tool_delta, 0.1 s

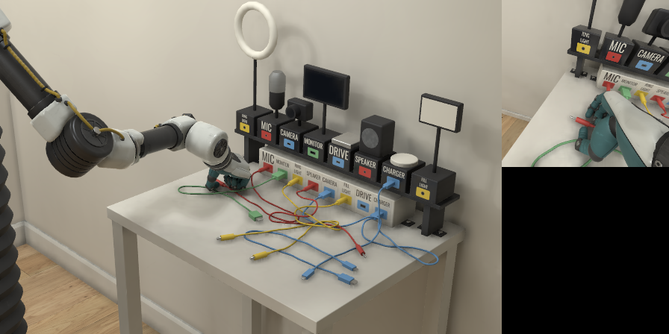R -64 813 1705, -25 91 32, 78 -1 63, 10, tips 18 29 106, 18 65 108, 7 44 75, -10 40 66, -21 39 60. Base. Camera 809, 0 41 91, 100 -1 0

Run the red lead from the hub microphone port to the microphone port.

R499499503500500500493t499505500i500495500m500500500l500500500
